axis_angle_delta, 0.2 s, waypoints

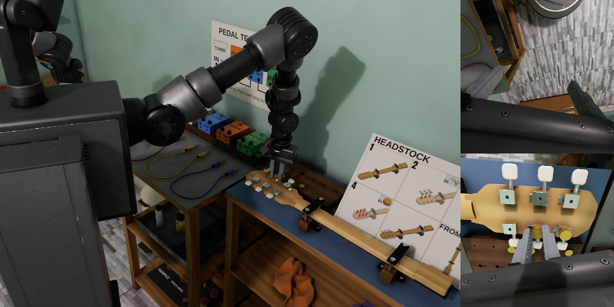R 186 -655 92, 0 0 -100, 73 68 0, 18. L 453 -52 211, 0 0 -100, 0 100 0, 110. Base. Camera -745 -138 829, 79 -30 -53, -33 -94 3

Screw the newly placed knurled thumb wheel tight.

right position: 0.0 0.1 0.0; rotation: -0.35 0.11 -0.93 0.4; gripper: 1.3
left position: 0.1 0.0 0.0
base: 0.0 0.0 0.0
